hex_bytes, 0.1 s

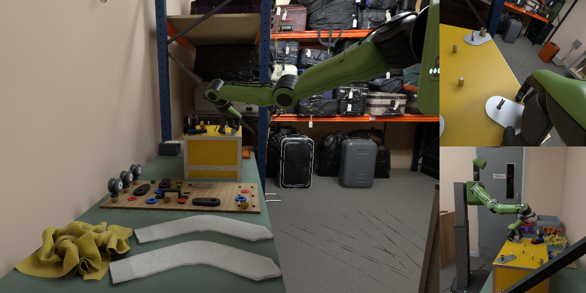R 40 190 1183, -8 99 12, 76 -1 65, 32, tips 16 16 108, 16 81 111, 6 45 62, -11 43 55. Base. Camera 391, 0 20 98, 100 0 0

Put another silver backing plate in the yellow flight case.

800800800800800800A507F37EC8208008008008007F38348007E6833800800800
